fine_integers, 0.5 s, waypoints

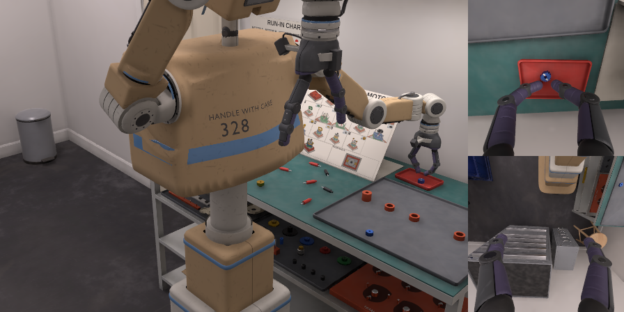R 385 -140 504, 0 0 -100, 0 100 0, 126, tips 0 -74 146, 0 74 147. L 147 758 47, 0 1 -100, -100 4 0, 13, tips 0 17 144, 0 -13 144. Base. Camera 902 -791 809, -68 62 -40, 67 74 -1
38497,-13996,50397,-2,-31393,45,12610,0,-7439,14612,0,7364,14674,14732,75797,4659,-21741,22594,112,1323,0,1665,14402,0,-1318,14377,0,0,0

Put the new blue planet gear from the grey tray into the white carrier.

38500,-13995,50394,-3,-31395,42,12610,0,-7436,14613,0,7360,14675,14708,75699,5402,-21760,22628,74,2881,0,2333,14598,0,-2239,14653,21,2,0
